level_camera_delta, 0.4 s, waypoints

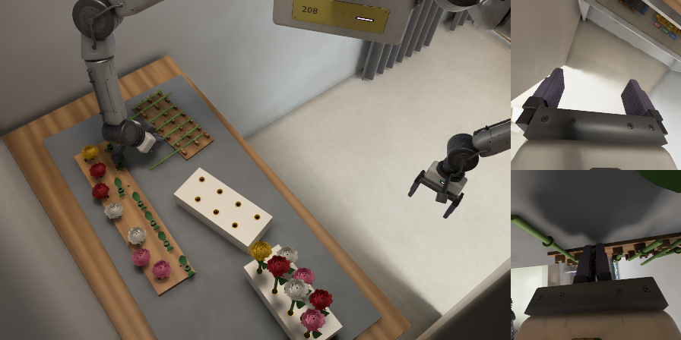R -279 1266 907, 41 82 40, -70 0 72, 6. L 494 1174 655, -21 94 -27, -79 0 61, 94. Base. Camera 2131, 2 84 54, 100 -2 0

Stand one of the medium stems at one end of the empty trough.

R519455483490491507499 L500500500500500500500 B500500500
